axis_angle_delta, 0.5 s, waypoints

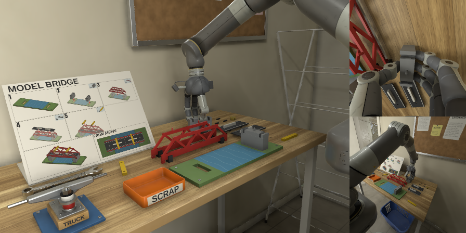R 685 0 58, -12 6 -99, 89 -44 -13, 24, tips 0 -25 175, 30 23 178, 0 23 178, -30 23 178. Camera -58 759 370, 73 -63 -27, -66 -75 -4

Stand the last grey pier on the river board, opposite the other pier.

position: -2.0 2.1 9.2; rotation: 0.00 -0.05 -1.00 6.2; gripper: 1.0; thumb: 0.0 1.8 -0.7; index: 0.0 -1.1 -0.4; middle: 0.0 -1.3 -0.4; ring: 0.0 -1.1 -0.4
